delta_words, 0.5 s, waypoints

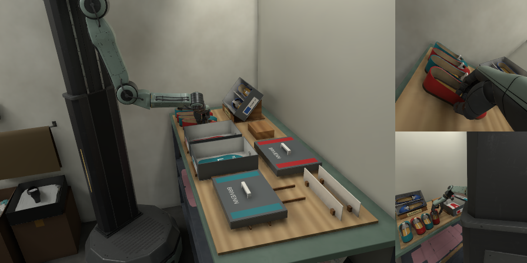R -33 715 1666, 1 98 18, 22 -18 96, 14, tips 20 39 149, 31 73 150, 8 73 150, -13 48 80. Base. Camera 767, -3 41 91, 100 7 0

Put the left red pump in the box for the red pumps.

R close 14t500508500i500491500m500491500r500500500 B500500500
